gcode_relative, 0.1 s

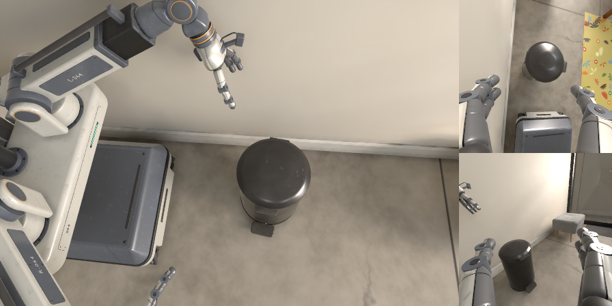R 538 -302 660, 75 66 -7, 66 -75 -4, 126, tips 0 -75 146, 12 74 147, -12 74 147. L 581 228 678, 39 -18 -90, 2 -98 20, 115, tips 0 67 146, 12 -65 147, -12 -65 147. Camera 671 -233 1375, -11 36 -93, 99 10 -8

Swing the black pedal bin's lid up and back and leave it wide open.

T2 G91 G1 X1.2 Y-15.9 Z-13.1 A3.5 B-0.7 C-1.5 S98.5
T2 M100 (thumb) 0.0 -2.2 0.1
T2 M100 (index) 0.0 4.2 0.1
T2 M100 (middle) 0.0 4.2 0.1
